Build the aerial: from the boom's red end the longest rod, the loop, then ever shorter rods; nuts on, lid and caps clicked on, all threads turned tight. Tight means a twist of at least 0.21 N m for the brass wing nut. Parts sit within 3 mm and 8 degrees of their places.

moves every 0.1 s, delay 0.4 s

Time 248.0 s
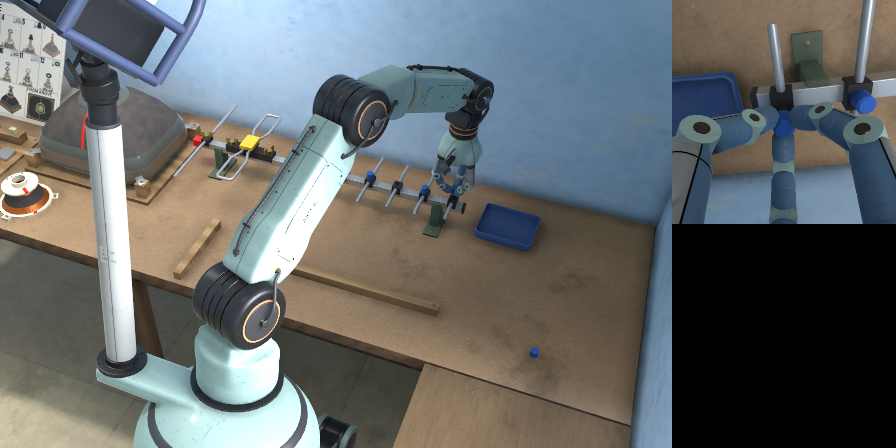C542 R570764576500600500447500585010t500487646i512506646m489506646e510674520

R500506500
R500506500
R500505500
R500504500i488494494m513493492
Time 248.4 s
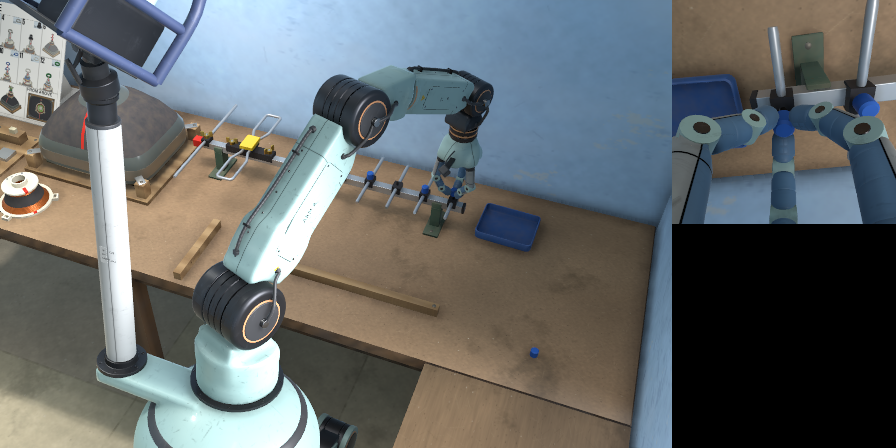C542 R570766576500600500447500585010t500487646i512506646m489506646e511674520

R500502500
hold
R500500500
hold
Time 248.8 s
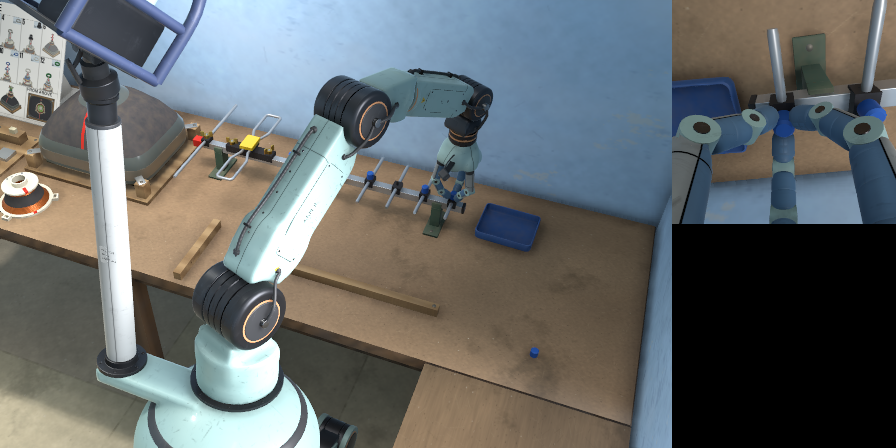C542 R570768576500600500447500585010t500487646i512506646m489506646e511675520

hold
hold
hold
hold
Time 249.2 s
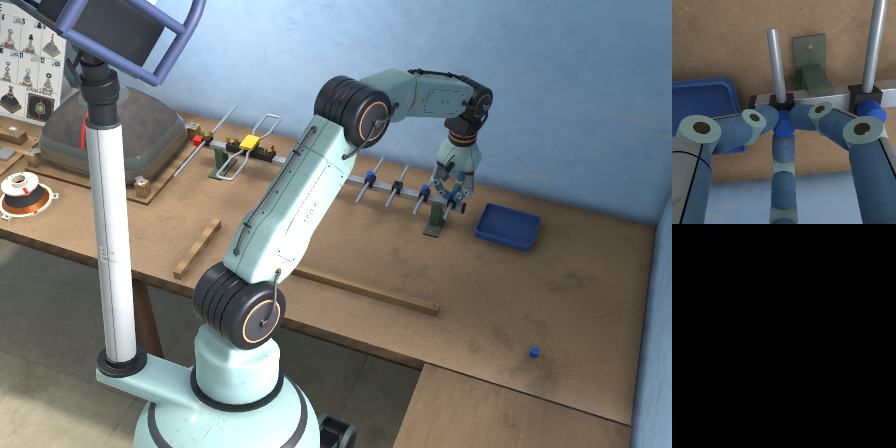C542 R570768576500600500447500585010t500487645i512506646m489506646e511675520

Rt500505498i493497497m507496496
Rt500501500i499500500m501500500
Rt500498500i502501500m498501500
Rt500496500i503502500m497502500
Rt500493500i506503500m494503500
Rt500493500i506504500m494504500
